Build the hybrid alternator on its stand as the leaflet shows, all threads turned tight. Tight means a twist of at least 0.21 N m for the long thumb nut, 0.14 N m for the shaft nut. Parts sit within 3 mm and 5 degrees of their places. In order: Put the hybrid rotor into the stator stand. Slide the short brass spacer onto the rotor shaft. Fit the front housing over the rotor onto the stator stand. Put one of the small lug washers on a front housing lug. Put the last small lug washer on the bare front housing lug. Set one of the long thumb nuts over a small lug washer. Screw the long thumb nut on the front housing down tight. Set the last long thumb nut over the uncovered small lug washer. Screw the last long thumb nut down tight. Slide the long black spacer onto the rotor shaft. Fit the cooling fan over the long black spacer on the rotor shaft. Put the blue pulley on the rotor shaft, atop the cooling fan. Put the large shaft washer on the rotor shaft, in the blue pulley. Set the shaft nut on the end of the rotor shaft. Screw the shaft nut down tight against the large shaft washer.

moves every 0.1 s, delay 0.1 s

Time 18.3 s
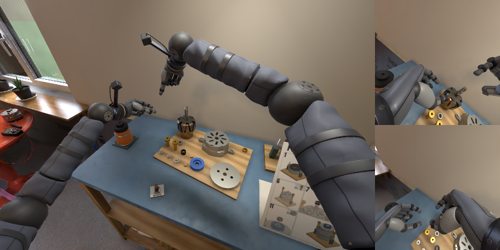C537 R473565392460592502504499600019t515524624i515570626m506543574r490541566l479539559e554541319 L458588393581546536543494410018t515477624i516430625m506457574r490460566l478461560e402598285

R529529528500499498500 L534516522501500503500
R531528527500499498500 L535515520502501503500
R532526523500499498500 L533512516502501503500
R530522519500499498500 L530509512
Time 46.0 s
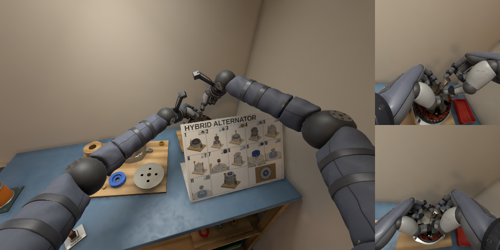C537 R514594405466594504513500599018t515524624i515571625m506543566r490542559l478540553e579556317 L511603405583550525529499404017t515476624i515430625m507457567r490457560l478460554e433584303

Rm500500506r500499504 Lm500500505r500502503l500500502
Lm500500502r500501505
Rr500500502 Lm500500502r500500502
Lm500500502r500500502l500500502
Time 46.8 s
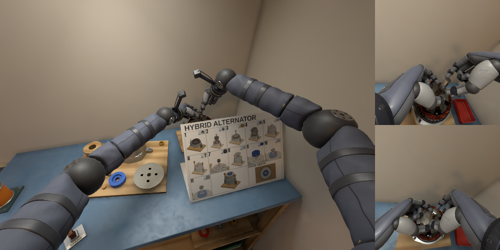C537 R514592405467594504513500599019t515523624i515571625m506544574r490540566l479539559e579555317 L510601405583550525529499404019t515477624i515429626m507457574r490460566l478460559e432584302

R506472498 L484480494l501501501
R505478499 L488485496
R503487500 L493491498
hold
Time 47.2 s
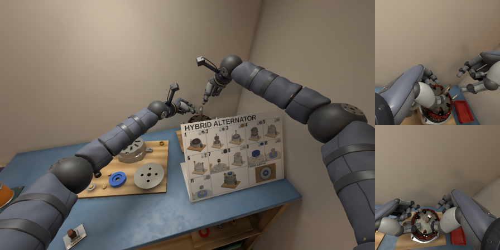C537 R517580405467594504513500599019t515523624i515571625m506544574r490540566l479539559e580551316 L504593403583550525529499404019t515477624i515429626m507457574r490460566l479461560e425582302

hold
hold
hold
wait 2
R500501501 L500501501
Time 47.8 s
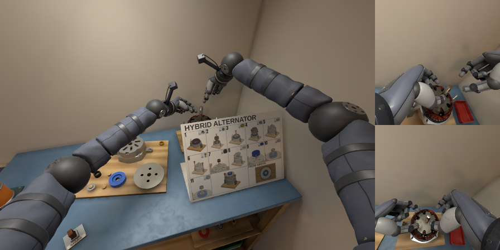C537 R517579405467594504513500599019t515523624i515571625m506544574r490540566l479539559e580550316 L503593403583550525529499404019t515477624i515429626m507457574r490460566l479461560e424581302

R501502502 L500503502
R501501502 L501503502
R500500501 L501501501
hold
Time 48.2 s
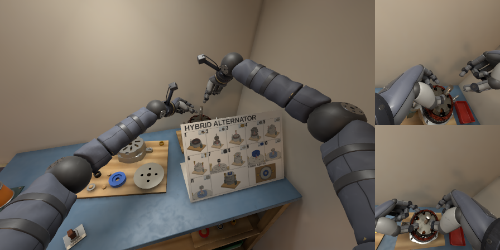C537 R517580405467594504513500599019t515523624i515571625m506544574r490540566l479539559e580551316 L503594403583550525529499404019t515477624i515429626m507457574r490460566l479461560e425582302

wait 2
Li500499500
Lt500507501i500491501m499499509
Lt500519501i502481501m498488531
Lt500529500i505471500m498461547
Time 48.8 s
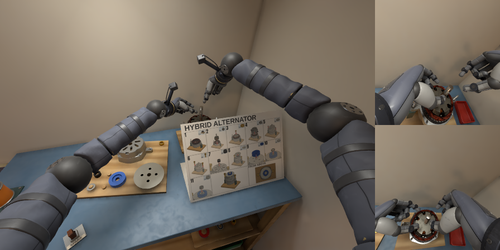C537 R517580405467594504513500599019t515523624i515571625m506544574r490540566l479539559e580551316 L503594403583550525529499404024t515480625i516424626m506457579r490460566l479461560e425582302

Lt500528498i507475498m499447541
Li506484497m502450520
Lt500508498m502469504
Li502497499
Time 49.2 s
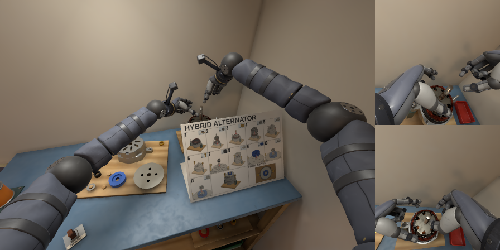C537 R517580405467594504513500599019t515523624i515571625m506544574r490540566l479539559e580551316 L503594403583550525529499404095t515510624i523397625m505403626r490460566l479461560e425582302

hold
R499497500 L499500499500500501500t500490501i501506500m500507499
R497491499501500500500 L498502498500500502500t500489501i500512500m500511499
R492482495502500500500e499489499 L494505496501499504500t500486501i500512500m500511500
